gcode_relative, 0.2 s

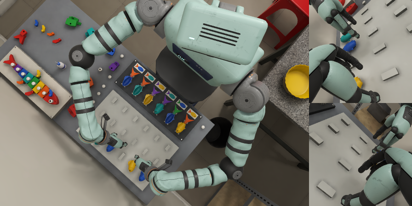R 538 -21 870, -9 0 -100, -1 100 0, 32, tips 13 8 104, 12 70 106, 6 37 62. L 538 123 867, -3 0 -100, -29 96 1, 32, tips 13 -8 105, 13 -70 105, 5 -37 62. Base. Camera 368 40 1838, -7 -6 -100, -66 75 0

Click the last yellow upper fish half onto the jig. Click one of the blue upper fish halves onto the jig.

T1 G91 G1 X46.4 Y-8.5 Z-0.6 A0.4 B-2.0 C0.2 S32.5
T2 G91 G1 X45.0 Y-7.6 Z-0.9 A0.1 B0.2 C3.5 S32.2
